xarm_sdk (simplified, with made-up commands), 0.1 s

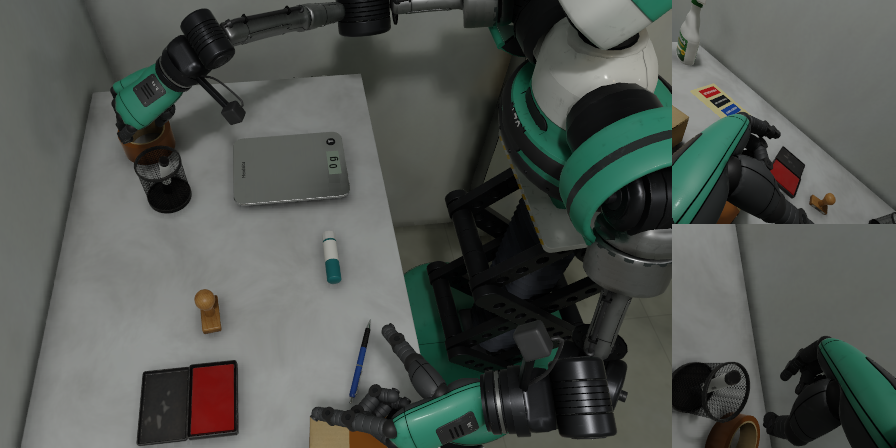R 710 -91 181, 28 -44 -85, 83 55 -1, 26, tips 15 18 125, 15 75 126, 6 43 73, -10 40 64, -22 41 57. L 425 386 256, 60 -71 -37, -74 -67 9, 72, tips 15 12 123, 15 -106 124, 6 -43 74, -10 -40 66, -21 -39 60. Camera 476 602 841, -7 -58 -81, -99 11 1
right.set_servo_cartesian([710.1, -90.9, 181.3, -179.6, 31.3, 123.9])
right.set_gripper_position(229)
right.move_thumb(15.4, 18.4, 124.6)
right.move_index(15.2, 75.3, 125.8)
right.move_middle(5.8, 43.3, 73.5)
right.move_ring(-9.9, 40.0, 63.9)
right.move_little(-22.2, 40.8, 57.4)
left.set_servo_cartesian([425.3, 386.5, 256.4, 166.1, -67.4, -34.7])
left.set_gripper_position(636)
left.move_thumb(15.1, 12.3, 123.0)
left.move_index(15.4, -105.5, 123.8)
left.move_middle(6.0, -43.5, 74.1)
left.move_ring(-9.8, -40.1, 66.2)
left.move_little(-21.5, -39.2, 59.7)

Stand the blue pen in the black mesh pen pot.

right.set_servo_cartesian([710.3, -90.6, 180.8, -179.7, 31.4, 123.8])
right.set_gripper_position(226)
right.move_thumb(15.5, 18.3, 124.5)
right.move_index(15.4, 74.2, 125.8)
right.move_middle(5.7, 43.4, 73.8)
right.move_ring(-9.9, 39.9, 66.3)
right.move_little(-21.8, 39.5, 59.0)
left.set_servo_cartesian([425.4, 386.3, 256.5, 166.1, -67.4, -34.7])
left.set_gripper_position(634)
left.move_thumb(15.0, 11.9, 123.1)
left.move_index(15.6, -105.6, 124.2)
left.move_middle(6.0, -43.5, 74.0)
left.move_ring(-9.8, -40.1, 66.0)
left.move_little(-21.3, -39.2, 59.7)
